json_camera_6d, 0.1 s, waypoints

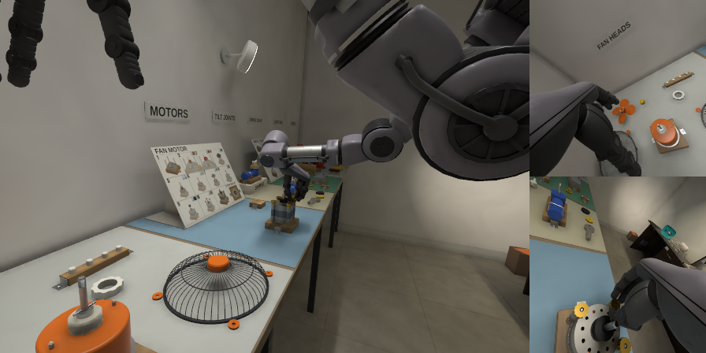R 106 77 923, -6 98 20, 86 -5 50, 15, tips 13 32 124, 22 62 125, 5 62 125, -12 41 59, -27 37 53. L -161 -84 203, -5 98 20, 99 8 -15, 96, tips 15 12 123, 26 -105 124, 5 -106 125, -16 -106 122, -40 -102 103. Base. Camera 360, 5 -98 -20
{"right": {"position": [0.106, 0.077, 0.923], "rotation": [-0.503, -0.205, 0.840, 0.862, -0.054, 0.503], "gripper": 0.015, "thumb": [0.013, 0.032, 0.124], "index": [0.022, 0.062, 0.125], "middle": [0.005, 0.062, 0.125], "ring": [-0.012, 0.041, 0.059], "little": [-0.027, 0.037, 0.053]}, "left": {"position": [-0.161, -0.084, 0.203], "rotation": [0.164, -0.189, 0.968, 0.985, 0.084, -0.151], "gripper": 0.096, "thumb": [0.015, 0.012, 0.123], "index": [0.026, -0.105, 0.124], "middle": [0.005, -0.106, 0.125], "ring": [-0.016, -0.106, 0.122], "little": [-0.040, -0.102, 0.103]}, "base": [0.000, 0.000, 0.000]}

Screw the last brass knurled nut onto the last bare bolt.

{"right": {"position": [0.105, 0.077, 0.922], "rotation": [-0.729, -0.177, 0.661, 0.682, -0.108, 0.723], "gripper": 0.014, "thumb": [0.015, 0.033, 0.123], "index": [0.022, 0.061, 0.125], "middle": [0.005, 0.062, 0.124], "ring": [-0.012, 0.041, 0.059], "little": [-0.027, 0.037, 0.053]}, "left": {"position": [-0.161, -0.085, 0.202], "rotation": [0.164, -0.189, 0.968, 0.985, 0.083, -0.151], "gripper": 0.096, "thumb": [0.015, 0.012, 0.123], "index": [0.026, -0.105, 0.124], "middle": [0.005, -0.106, 0.125], "ring": [-0.016, -0.106, 0.122], "little": [-0.040, -0.102, 0.103]}, "base": [0.000, 0.000, 0.000]}
